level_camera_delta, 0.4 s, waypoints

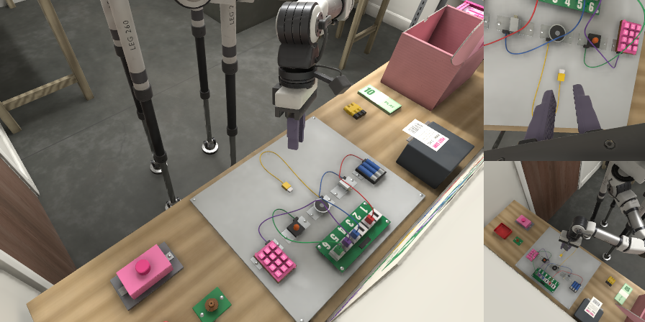R 120 488 435, 9 94 -32, -46 -25 -85, 23. Base. Camera 632, 1 79 61, 100 -2 0

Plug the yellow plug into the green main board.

R475582508497530458500
